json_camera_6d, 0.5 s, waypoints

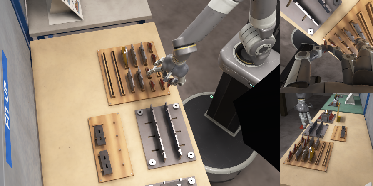R 137 -59 1604, -13 45 88, -81 -56 17, 0, tips 0 -13 174, 30 97 175, 0 10 177, -30 98 175. Base. Camera 1477, 3 -53 -85
{"arm": {"position": [0.137, -0.059, 1.604], "rotation": [-0.572, 0.695, -0.435, -0.810, -0.561, 0.168], "gripper": 0.000, "thumb": [0.000, -0.013, 0.174], "index": [0.030, 0.097, 0.175], "middle": [0.000, 0.010, 0.177], "ring": [-0.030, 0.098, 0.175]}, "base": [0.000, 0.000, 0.000]}

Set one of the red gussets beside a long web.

{"arm": {"position": [0.161, 0.022, 1.577], "rotation": [-0.903, 0.363, -0.231, -0.425, -0.834, 0.352], "gripper": 0.000, "thumb": [0.000, 0.009, 0.163], "index": [0.030, 0.095, 0.176], "middle": [0.000, -0.024, 0.157], "ring": [-0.030, 0.096, 0.176]}, "base": [0.000, 0.000, 0.000]}
